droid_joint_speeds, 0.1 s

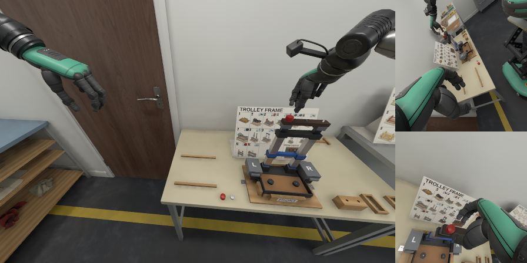R joints 112 61 -90 102 71 -83 57, 548 -287 1166, 0 1 -100, 95 -30 0, 31, tips 15 24 125, 24 70 126, 6 71 126, -10 40 66, -22 39 59. L joints 72 70 -32 93 117 -106 -47, 408 335 1211, 0 0 -100, -17 99 0, 38, tips 15 -20 125, 24 -73 125, 7 -74 126, -10 -40 66, -21 -39 60. Torso joints 306. Base. Head 5 35. Camera 117 8 1374, 78 7 -62, 9 -100 -1

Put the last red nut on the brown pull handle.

[-0.12, -0.13, 0.07, 0.24, 0.09, 0.13, -0.10, 0.61, 0.000, 0.000, 0.000, 0.000, 0.000, 0.000, 0.000, 0.000, 0.000, 0.000, 0.000, 0.000, 0.000, 0.000, 0.000, 0.00, 0.00, 0.00, 0.00, 0.00, 0.00, 0.00, 0.60, 0.000, 0.000, 0.000, 0.000, 0.000, 0.000, 0.000, 0.000, 0.000, 0.000, 0.000, 0.000, 0.000, 0.000, 0.000, 0.000, 0.000, 0.000, 0.00, 0.00, 0.00]
